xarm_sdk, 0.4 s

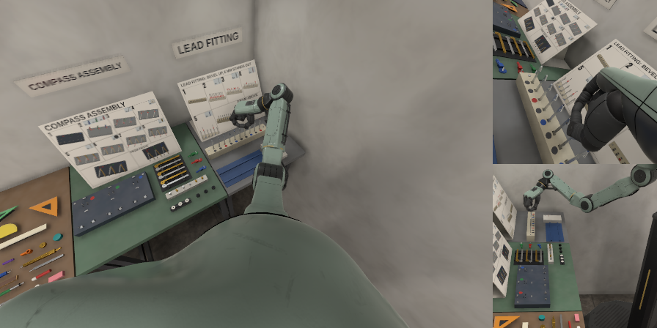R 707 207 911, -2 23 -97, 7 97 23, 0, tips 22 50 128, 26 63 129, 8 54 76, -13 51 67. Base. Head 14 56. Camera 97 17 1532, 54 14 -83, 25 -97 0
arm.set_servo_cartesian([707.3, 207.2, 911.5, 166.7, -1.8, 176.5])
arm.set_gripper_position(0)
arm.move_thumb(22.4, 50.2, 127.9)
arm.move_index(25.6, 62.5, 129.2)
arm.move_middle(8.3, 54.1, 75.7)
arm.move_ring(-13.4, 51.4, 67.2)
base.move(0.0, 0.0, 0.0)
head.move(14.3, 56.2)

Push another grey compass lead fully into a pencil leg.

arm.set_servo_cartesian([709.7, 206.6, 903.1, 166.9, -1.9, 176.4])
arm.set_gripper_position(3)
arm.move_thumb(25.8, 71.3, 114.0)
arm.move_index(29.6, 42.6, 115.5)
arm.move_middle(8.4, 54.3, 75.4)
arm.move_ring(-13.3, 51.1, 67.6)
base.move(0.3, 0.0, 0.0)
